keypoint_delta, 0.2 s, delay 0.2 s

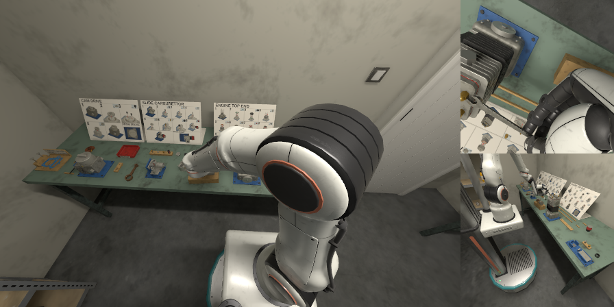R -48 598 541, 21 16 97, -8 99 -15, 0, tips 21 56 175, 34 74 177, 10 76 178, -15 61 79, -31 60 72. Base. Head 3 49. Camera 1632, 0 76 65, 100 0 0

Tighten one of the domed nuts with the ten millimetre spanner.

R501503499500501500500501500t499525490i497491496m498485492r500500500l501500500 B500500500 E501500
